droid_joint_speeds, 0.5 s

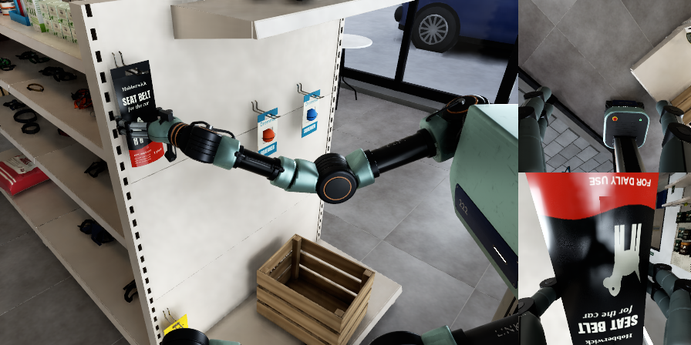R joints 60 -2 54 -67 -46 -33, 848 -367 1084, 77 -64 0, 64 77 0, 86, tips 0 -54 145, 12 49 147, -12 50 147. L joints 51 0 52 0 -103 90, 657 238 754, 0 0 -100, 0 -100 0, 126, tips 0 75 145, 12 -74 147, -12 -74 147. Torso joints 724. Camera 562 550 1494, -2 -85 -53, -100 2 0

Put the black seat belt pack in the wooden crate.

[-0.10, -0.06, 0.21, 0.04, -0.07, -0.13, 0.43, 0.000, 0.000, 0.000, 0.000, 0.000, 0.000, 0.000, 0.000, 0.000, 0.00, 0.00, 0.00, 0.00, 0.00, 0.00, 0.00, 0.000, 0.000, 0.000, 0.000, 0.000, 0.000, 0.000, 0.000, 0.000, 0.000]
